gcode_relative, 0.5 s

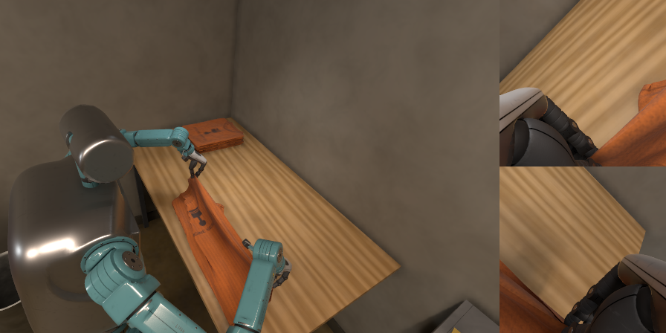R 489 -306 941, -20 0 -98, 98 0 -20, 0, tips 17 35 125, 21 49 125, 3 46 125. L 487 311 941, -20 0 -98, -98 0 20, 0, tips 15 -33 125, 21 -48 125, 5 -49 126. Base. Camera 75 -666 1788, 48 65 -59, 84 -53 10

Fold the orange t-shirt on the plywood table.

T1 G91 G1 X33.6 Y-0.5 Z-29.8 A-0.1 B0.8 C0.0 S0.0
T2 G91 G1 X33.1 Y0.2 Z-29.9 A0.0 B0.2 C0.0 S0.0
